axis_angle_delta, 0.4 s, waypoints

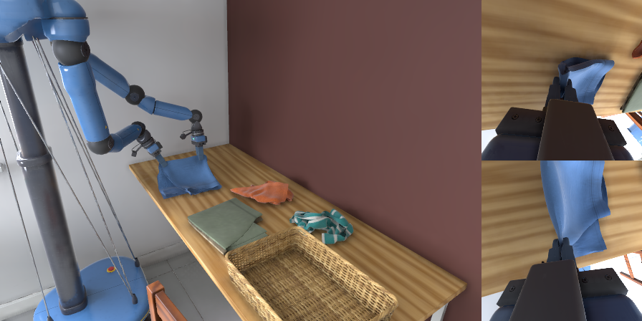R 421 45 115, 45 -19 -87, -1 -98 20, 7. L 623 43 112, 0 -21 -98, -1 -98 21, 11. Base. Camera 20 -1517 805, 44 81 -39, 88 -48 0

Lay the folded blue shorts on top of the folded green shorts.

right position: 1.9 -8.1 13.1; rotation: 0.19 0.04 0.98 20.5; gripper: 0.5
left position: 0.8 -1.0 13.1; rotation: -0.24 -0.05 0.97 21.5; gripper: 0.6
base: 0.0 0.0 0.0
